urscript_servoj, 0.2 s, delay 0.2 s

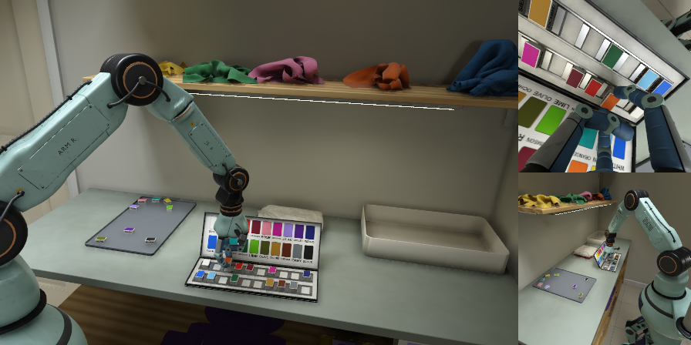R joints 39 40 99 8 35 -140, 388 -329 859, 0 0 -100, -8 100 0, 34, tips 0 28 102, 21 11 147, -20 11 147. Torso joints 289. Base. Camera -494 -592 1476, 91 20 -36, 22 -98 2
servoj([0.6765, 0.7034, 1.7286, 0.1335, 0.6177, -2.4351])
rq_move(194)
set_thumb([0.000, 0.028, 0.102])
set_index([0.021, 0.011, 0.147])
set_middle([-0.020, 0.011, 0.147])
set_torso([0.289])
set_base([0.000, 0.000, 0.0000])

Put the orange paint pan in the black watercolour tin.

servoj([0.6727, 0.7341, 1.7248, 0.1332, 0.5905, -2.4436])
rq_move(220)
set_index([0.012, 0.010, 0.143])
set_middle([-0.010, 0.009, 0.143])
set_base([0.000, 0.000, 0.0001])
